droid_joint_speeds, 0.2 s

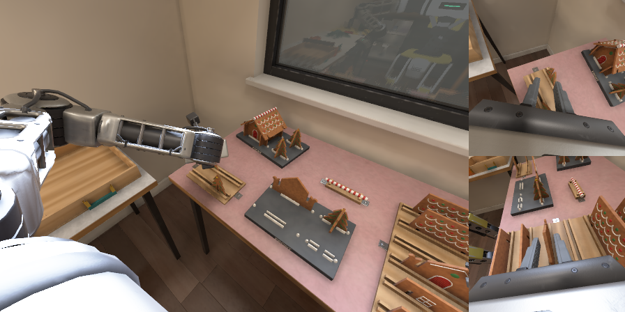R joints 51 59 -71 60 -40 70 -105, 479 -322 105, 14 81 -57, 99 -17 0, 28. L joints 69 63 -94 120 25 -90 -70, 456 353 161, 52 51 -68, 70 -72 0, 28. Torso joints 465. Base. Camera 112 43 564, 63 38 -68, 51 -86 0

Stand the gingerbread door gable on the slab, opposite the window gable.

[-0.04, -0.08, -0.01, 0.01, -0.02, -0.11, 0.01, 0.74, 0.00, 0.00, 0.00, 0.00, 0.00, 0.00, 0.00, 0.74, 0.000, 0.000, 0.000, 0.00]
